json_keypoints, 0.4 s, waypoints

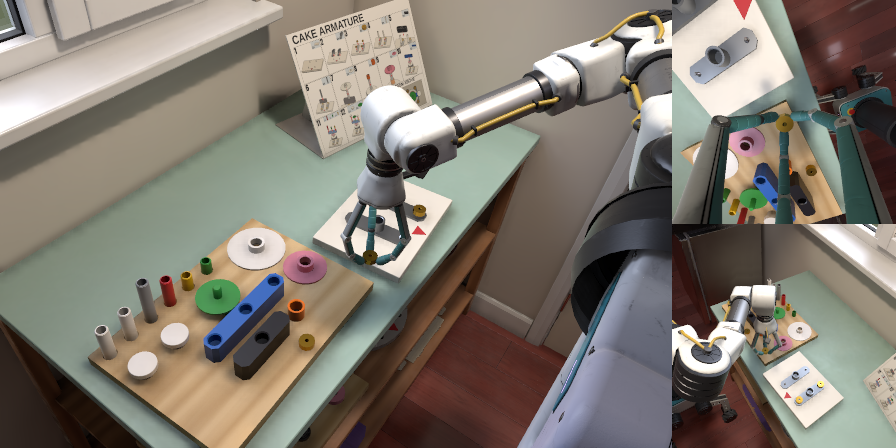R 401 -352 100, 0 0 -100, -59 81 0, 23, tips 0 -16 199, 15 9 199, -17 10 199. Base. Camera 86 277 830, 39 -62 -69, -81 -58 7
{"arm": {"points": [401.5, -351.7, 220.4, 414.0, -368.9, 100.4, 388.7, -334.4, 100.4], "thumb": [0.0, -16.1, 199.0], "index": [15.1, 9.2, 199.0], "middle": [-16.8, 9.9, 199.4]}, "base": [0.0, 0.0, 0.000]}

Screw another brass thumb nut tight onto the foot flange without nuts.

{"arm": {"points": [401.3, -435.7, 211.8, 414.7, -438.7, 91.7, 387.6, -432.8, 91.8], "thumb": [0.0, -6.7, 195.8], "index": [0.2, 2.2, 194.0], "middle": [-1.8, 1.9, 194.4]}}
